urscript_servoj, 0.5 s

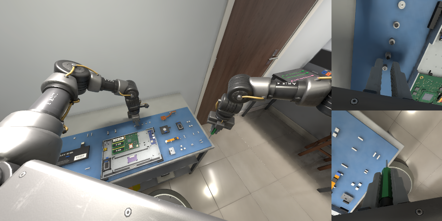R joints 98 21 -110 103 -71 4 0, 506 -159 167, 0 0 -100, -15 -99 0, 16. L joints 90 34 -125 88 -59 1 -93, 527 330 49, -4 6 -100, -85 -53 0, 15. Torso joints 799. Base. Head 14 48. Camera 127 19 693, 65 16 -74, 24 -97 0
servoj([1.7119, 0.3732, -1.9242, 1.7956, -1.2461, 0.0637, -0.0083]) # right
rq_move(219) # right
servoj([1.5711, 0.5863, -2.1804, 1.5337, -1.0328, 0.0203, -1.6313]) # left
rq_move(220) # left
set_torso([0.799])
set_base([0.000, 0.000, 0.0000])
set_head([0.2431, 0.8364])

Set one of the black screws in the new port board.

rq_move(255) # right
servoj([1.5612, 0.5810, -2.1814, 1.5257, -1.0291, 0.0149, -1.6294]) # left
rq_move(229) # left
set_base([0.000, 0.000, 0.0003])
set_head([0.2411, 0.8365])
